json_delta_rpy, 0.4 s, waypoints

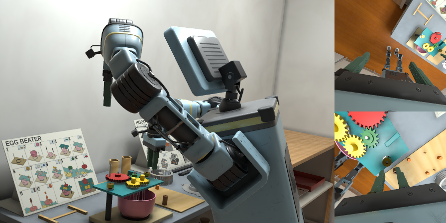R 406 -321 1009, 0 0 -100, 70 -71 0, 31. L 406 161 1332, 0 0 -100, 0 -100 0, 110. Base. Camera -104 1510 1544, 24 -96 -16, -96 -26 9

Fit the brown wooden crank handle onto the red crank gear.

{"right": {"position": {"x": -49.8, "y": -59.1, "z": -69.9}, "rotation": {"roll": -0.1, "pitch": 0.2, "yaw": -3.8}}, "left": {"position": {"x": -0.1, "y": -0.1, "z": 0.3}}, "base": {"forward": 0.0, "left": 0.2, "turn_left": 0.0}}
